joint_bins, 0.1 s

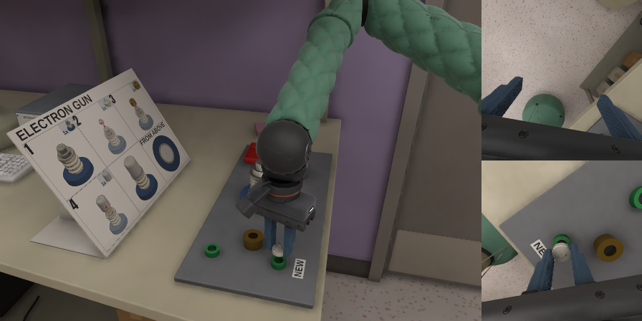R joints -46 113 37 136 92 -71 11, 526 -338 60, 0 0 -100, 77 -64 0, 25. L joints 90 13 -62 70 80 -116 55, 903 -25 314, 0 0 -100, 0 -100 0, 110. Torso joints 499. Camera 647 201 557, -8 -87 -49, -99 10 -2

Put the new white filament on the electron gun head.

132 128 129 128 132 125 150 49 128 128 128 128 128 128 128 255 127
